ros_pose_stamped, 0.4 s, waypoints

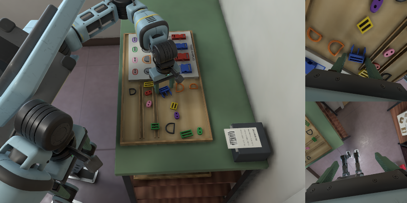R 396 -173 311, 0 0 -100, 0 -100 0, 110. L 484 324 32, 0 0 -100, -75 -66 0, 57. Base. Camera 641 -337 907, -17 55 -82, 96 27 -2
right_pose: {position: {x: 0.3961, y: -0.1731, z: 0.3110}, orientation: {x: -1.000, y: 0.000, z: 0.000, w: 0.000}}
right_gripper: {position: 0.1100}
left_pose: {position: {x: 0.4844, y: 0.3242, z: 0.0319}, orientation: {x: -0.912, y: 0.410, z: -0.001, w: 0.000}}
left_gripper: {position: 0.0568}
base: {forward: 0.0000, left: 0.0000, turn_left: 0.000}

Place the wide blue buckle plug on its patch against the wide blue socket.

right_pose: {position: {x: 0.3960, y: -0.1731, z: 0.3110}, orientation: {x: -1.000, y: 0.000, z: 0.000, w: 0.000}}
left_pose: {position: {x: 0.4845, y: 0.3242, z: 0.0307}, orientation: {x: -0.912, y: 0.411, z: -0.001, w: 0.000}}
left_gripper: {position: 0.0348}
